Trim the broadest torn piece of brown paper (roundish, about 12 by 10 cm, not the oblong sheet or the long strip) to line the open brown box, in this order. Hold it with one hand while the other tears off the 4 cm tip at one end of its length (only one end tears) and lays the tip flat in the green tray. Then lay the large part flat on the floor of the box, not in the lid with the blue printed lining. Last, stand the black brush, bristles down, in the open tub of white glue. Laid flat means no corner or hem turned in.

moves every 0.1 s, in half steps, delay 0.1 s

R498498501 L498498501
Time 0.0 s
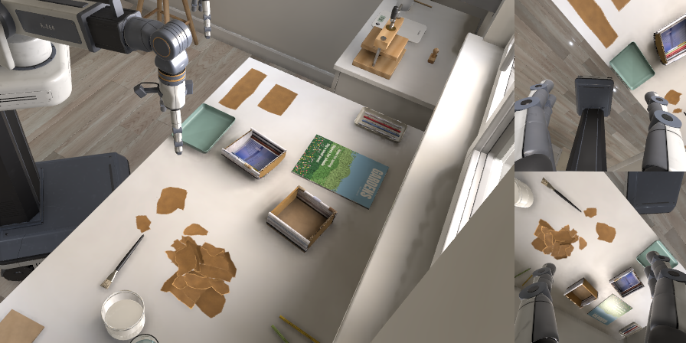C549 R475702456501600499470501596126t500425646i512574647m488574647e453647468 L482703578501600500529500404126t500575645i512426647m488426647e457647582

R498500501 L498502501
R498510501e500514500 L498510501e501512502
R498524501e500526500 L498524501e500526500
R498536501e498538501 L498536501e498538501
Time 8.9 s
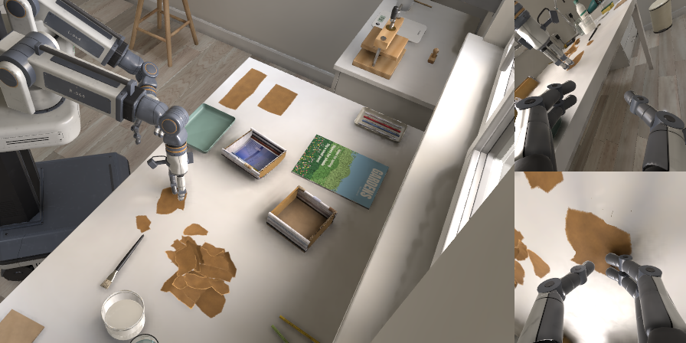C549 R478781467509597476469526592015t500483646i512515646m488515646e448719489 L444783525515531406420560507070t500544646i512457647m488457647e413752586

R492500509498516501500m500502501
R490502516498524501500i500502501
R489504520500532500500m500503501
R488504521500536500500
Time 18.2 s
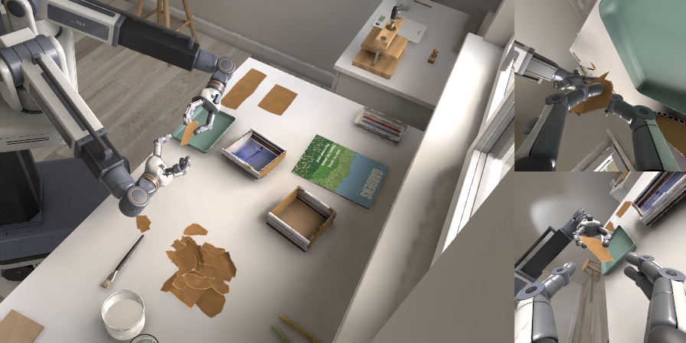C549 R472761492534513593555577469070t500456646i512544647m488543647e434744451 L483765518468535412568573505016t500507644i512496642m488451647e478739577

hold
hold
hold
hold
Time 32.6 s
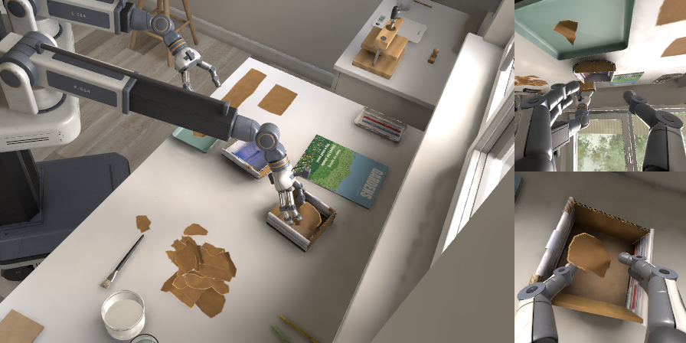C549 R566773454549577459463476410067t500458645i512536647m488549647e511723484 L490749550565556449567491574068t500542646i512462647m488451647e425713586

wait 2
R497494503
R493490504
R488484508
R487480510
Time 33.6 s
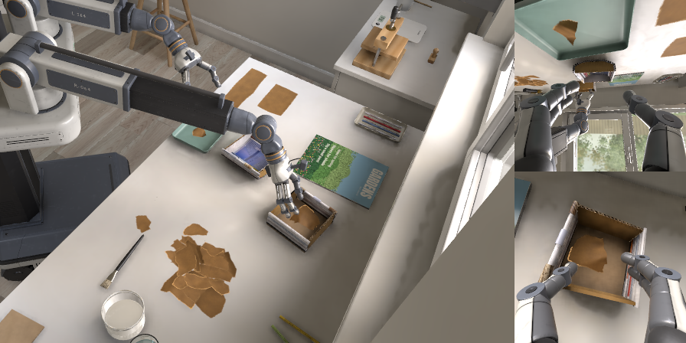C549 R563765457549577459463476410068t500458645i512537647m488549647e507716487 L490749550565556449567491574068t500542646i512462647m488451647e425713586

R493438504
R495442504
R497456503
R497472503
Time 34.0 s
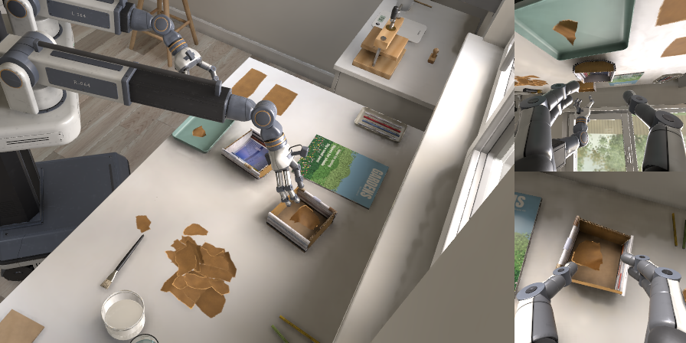C549 R561753458549577459463476410068t500458645i512537647m488549647e506706488 L490749550565556449567491574068t500542646i512462647m488451647e425713586

R498484501
hold
hold
hold
hold
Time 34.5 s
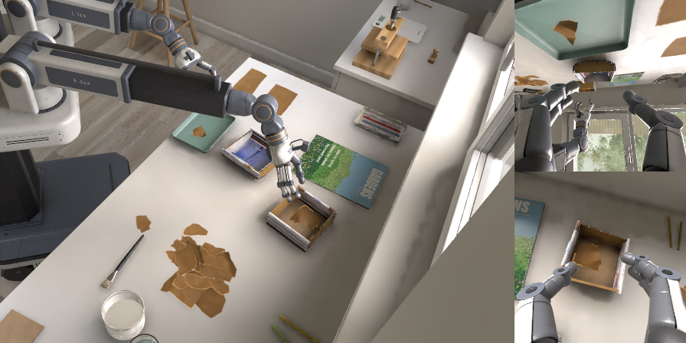C549 R561751458549577459463476410068t500458645i512538647m488549647e506705488 L490749550565556449567491574068t500542646i512462647m488451647e425713586

Rt500498501i500502500m500502500
Rt500490503i500511502m500508501
Rt500478502i500523502m500516501
Rt500475500i500531500m500520500
Rt500479499i500522499
Rt500488498i500515497m500510498
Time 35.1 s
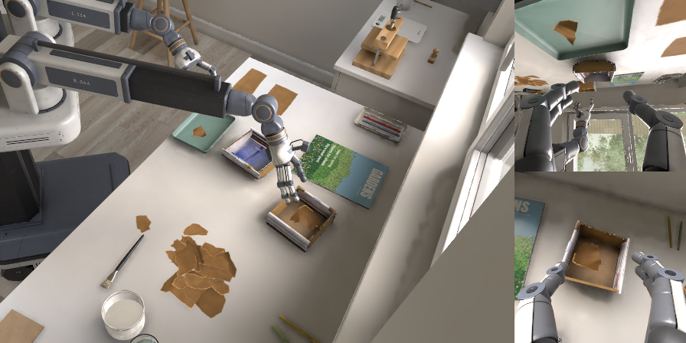C549 R561751458549577459463476410114t500435647i512564649m488567648e506705488 L490749550565556449567491574068t500542646i512462647m488451647e425713586

Rt500492498i500507498m500505499
Rt500496499
Rt500498499m500501500
R491496499500502500500t500509500i500491500m500490501
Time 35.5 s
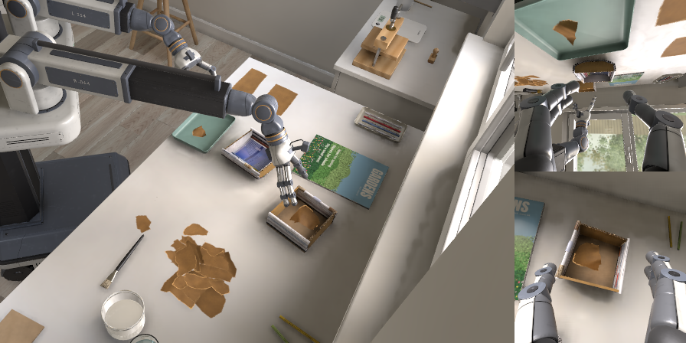C549 R561751458549577459463476410126t500424646i512573647m488574646e506705488 L490749550565556449567491574068t500542646i512462647m488451647e425713586

R479500494504508501500t500512500i500488500m500487500
R460504487508516500500t500511500i500489500m500488500
R437508478513526500500t500509499i500490499m500490499
R413512470517536501500t500507500i500489500m500489500
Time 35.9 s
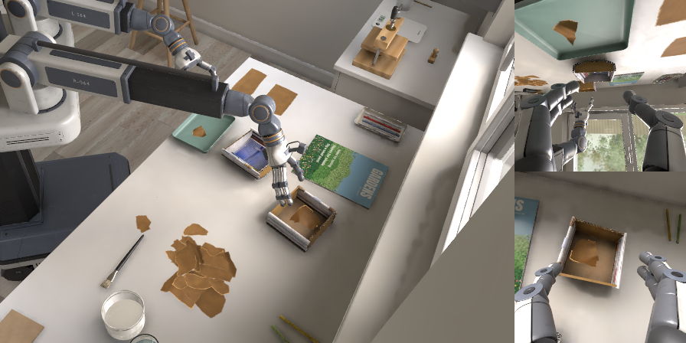C549 R555752456545579458455480413107t500437646i512561647m488561647e501705486 L490749550565556449567491574068t500542646i512462647m488451647e425713586

R399516464520544502500t500506500i500489500m500488500
R389518461521548502500t500506500i500488500m500488500
R388520462523548501500t500507500i500488496m500488495
R387520460523548501500t500508499i500488491m500488490
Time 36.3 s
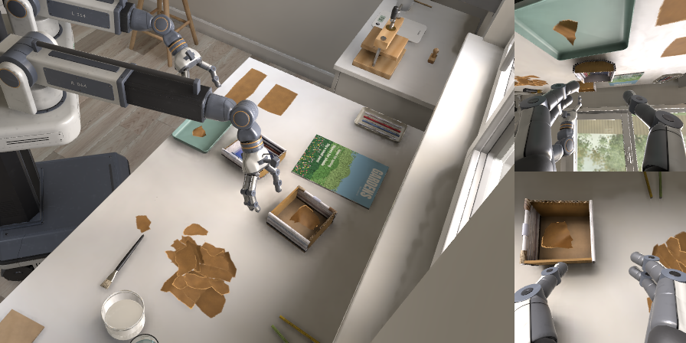C549 R533757448531586459429492430085t500445646i512547647m488547646e488705479 L490749550565556449567491574068t500542646i512462647m488451647e425713586

R389518459521548502500t500508500i500487485m500487485
R389518459521548502500t500509497i500489488m500489489
R389518459522548504500t500509493i500490492m500490493
R389520459524548503500t500509490i500490498m500490498
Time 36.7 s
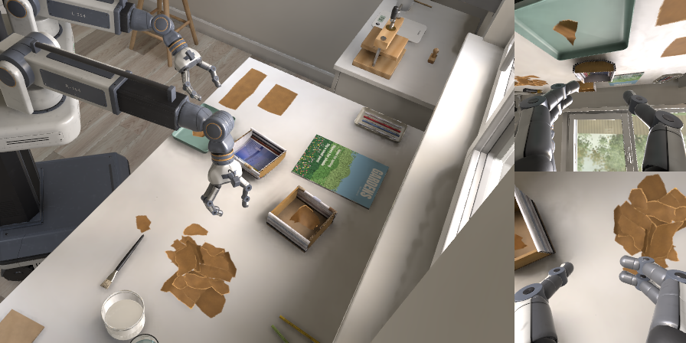C549 R509762439517592466409501458058t500455644i512531632m488531632e473706468 L490749550565556449567491574068t500542646i512462647m488451647e425713586

R389520459523548501500t500513486i500494499m500494499
R389518459521548502500t500511490i500495500m500495500
R389518459521546502500t500509494i500495500m500495500
R389520459523546501500t500506499i500495500
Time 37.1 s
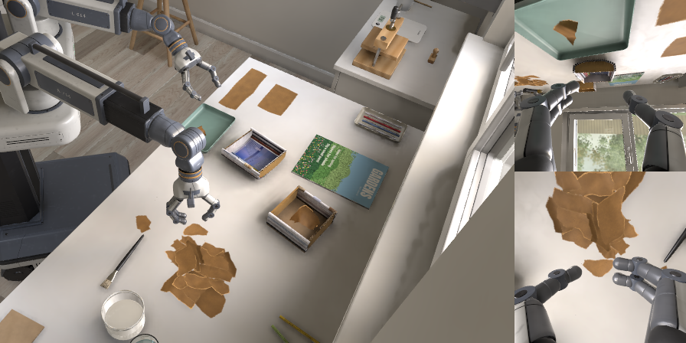C549 R485767430506597478400505493036t500470630i512523631m488523631e457708455 L490749550565556449567491574068t500542646i512462647m488451647e425713586

R386520458523548501500t500505500
R393518460522546504500t500505500i500500499m500500499
R406516466520540502500t500505499i500498499m500498499
R427512474513530502500t500503500i500499500m500499500
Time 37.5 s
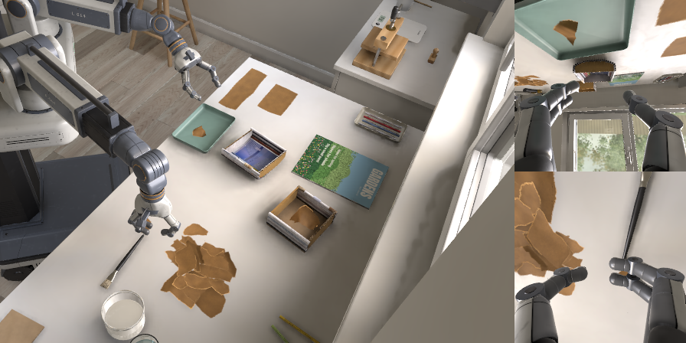C549 R461772421501600494404503528026t500476629i512520630m488519630e441711442 L490749550565556449567491574068t500542646i512462647m488451647e425713586

R450506482509520501500t500502499i500497499m500498499
R472502490505512503500t500506497i500495498m500495498
R489500497503504501500t500501500i500499500m500499500
Ri500502501m500502501
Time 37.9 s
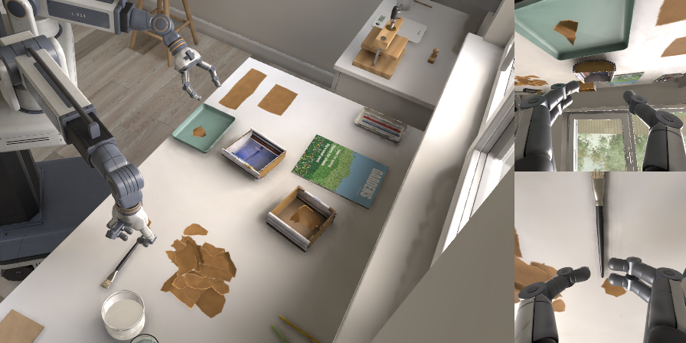C549 R452774418500600500409500541018t500481628i512516629m488516629e435712437 L490749550565556449567491574068t500542646i512462647m488451647e425713586

hold
hold
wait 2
R501498502
hold
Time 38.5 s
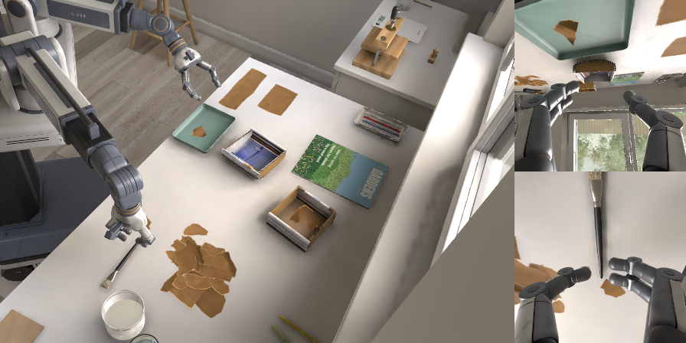C549 R452774418500600500408500540022t500480629i512518630m488519630e436712437 L490749550565556449567491574068t500542646i512462647m488451647e425713586

hold
hold
R499508503
R499520504500502500500
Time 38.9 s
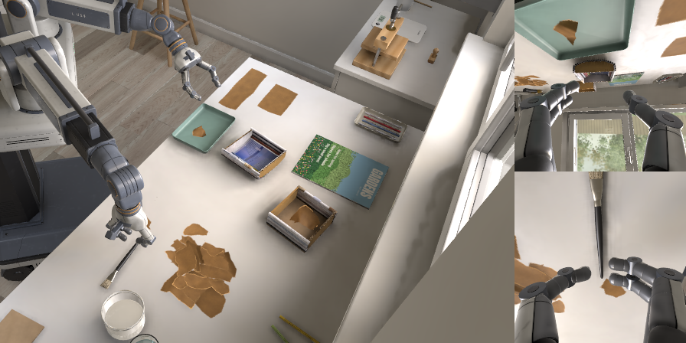C549 R452775418500600500408500540022t500480629i512518630m488519630e436713437 L490749550565556449567491574068t500542646i512462647m488451647e425713586

R499532509
R499538509
R499532504
R499520503
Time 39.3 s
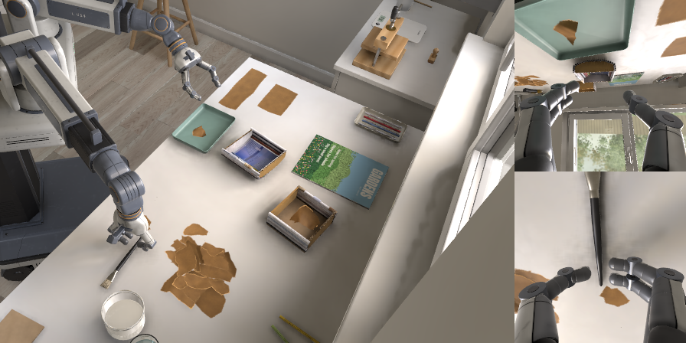C549 R452782419499600500409499541022t500480629i512519630m488519630e436719438 L490749550565556449567491574068t500542646i512462647m488451647e425713586

R499510503
hold
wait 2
R498498501
R498504501
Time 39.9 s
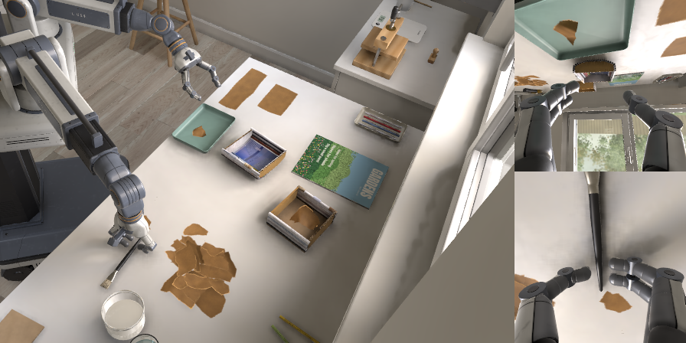C549 R452784420499600500409499541022t500480629i512519630m488519630e436720439 L490749550565556449567491574068t500542646i512462647m488451647e425713586

R498508501
R500508500
R500508500
R498510501
